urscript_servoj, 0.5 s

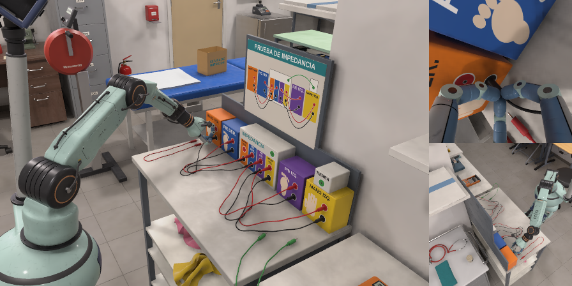R joints -35 52 67 112 -30 86, 675 362 901, 70 -1 -71, -71 -2 -70, 4, tips 0 -9 131, 10 4 133, -9 4 132. Torso joints 258. Camera -59 -963 1677, 44 77 -47, 87 -49 1
servoj([-0.6048, 0.9161, 1.1743, 1.9606, -0.5237, 1.4994])
rq_move(248)
set_thumb([0.000, -0.009, 0.131])
set_index([0.010, 0.004, 0.133])
set_middle([-0.009, 0.004, 0.132])
set_torso([0.258])

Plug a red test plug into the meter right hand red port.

servoj([-0.6075, 0.9058, 1.1906, 1.9513, -0.5237, 1.5120])
rq_move(225)
set_thumb([0.000, -0.016, 0.133])
set_index([0.015, 0.009, 0.133])
set_middle([-0.014, 0.008, 0.132])
